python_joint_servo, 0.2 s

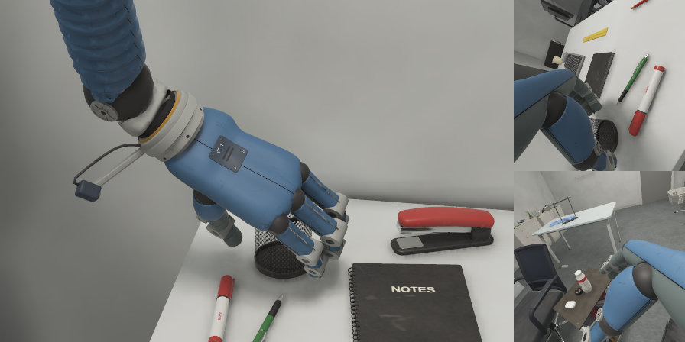R joints 120 3 28 119 28 60 34, 715 -52 227, 51 54 -67, 69 -72 -5, 154, tips 26 -17 196, 37 167 199, 7 168 200, -22 168 194. L joints 108 -6 -18 129 30 48 -6, 425 552 47, -23 45 -86, -90 -44 1, 104, tips 27 -10 198, 37 -139 199, 7 -140 200, -22 -140 194. Torso joints 321. Camera 1207 -11 696, -72 50 -48, 58 82 -2
right.servo_j([2.102, 0.044, 0.484, 2.071, 0.493, 1.047, 0.600])
right.gripper.move(0.154)
right.move_thumb(0.026, -0.017, 0.196)
right.move_index(0.037, 0.167, 0.199)
right.move_middle(0.007, 0.168, 0.200)
right.move_ring(-0.022, 0.168, 0.194)
left.servo_j([1.886, -0.099, -0.313, 2.256, 0.528, 0.830, -0.113])
left.gripper.move(0.104)
left.move_thumb(0.027, -0.010, 0.198)
left.move_index(0.037, -0.139, 0.199)
left.move_middle(0.007, -0.140, 0.200)
left.move_ring(-0.022, -0.140, 0.194)
torso.move(0.321)

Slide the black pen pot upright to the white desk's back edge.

left.servo_j([1.856, -0.047, -0.336, 2.250, 0.475, 0.870, -0.097])
left.gripper.move(0.100)
left.move_thumb(0.027, -0.012, 0.198)
left.move_index(0.037, -0.137, 0.199)
left.move_middle(0.007, -0.141, 0.199)
left.move_ring(-0.022, -0.137, 0.194)
